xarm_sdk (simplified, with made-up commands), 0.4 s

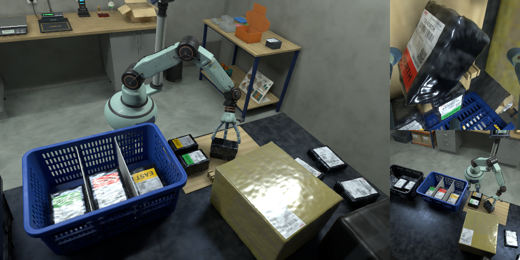R 534 205 137, 36 -46 -81, 50 -63 59, 142, tips 0 -83 146, 70 40 147, -71 41 146. Base. Camera 1164 -757 1104, -52 58 -63, 70 71 8
arm.set_servo_cartesian([534.0, 205.0, 136.9, 144.2, 0.2, 38.3])
arm.set_gripper_position(850)
arm.move_thumb(0.0, -82.7, 145.6)
arm.move_index(70.4, 40.5, 146.5)
arm.move_middle(-71.0, 40.8, 146.2)
base.move(0.0, 0.0, 0.0)

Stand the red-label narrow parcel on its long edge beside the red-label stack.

arm.set_servo_cartesian([541.2, 194.3, 137.0, 164.6, -0.1, 38.3])
arm.set_gripper_position(821)
arm.move_thumb(0.0, -78.4, 146.9)
arm.move_index(63.6, 37.0, 147.5)
arm.move_middle(-63.7, 37.1, 147.4)
base.move(0.1, 0.0, 0.0)
